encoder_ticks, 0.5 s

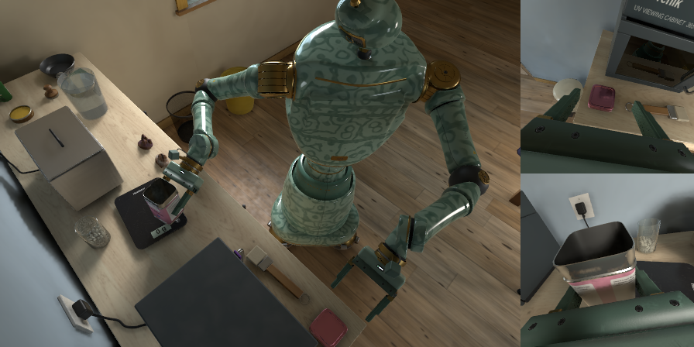R joints -35 47 39 132 19 -58 -105, 415 -559 99, 80 -50 -34, -53 -85 0, 73. L joints 80 13 -65 76 -141 61 -3, 679 -50 126, 55 -57 -62, -71 -70 2, 93. Torso joints 261. Camera 894 -260 929, -59 -2 -81, -3 100 -1
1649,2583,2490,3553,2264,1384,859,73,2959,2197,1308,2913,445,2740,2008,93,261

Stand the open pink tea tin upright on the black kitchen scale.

1581,2585,2566,3412,2254,1570,800,63,2959,2196,1309,2910,449,2738,2004,93,261
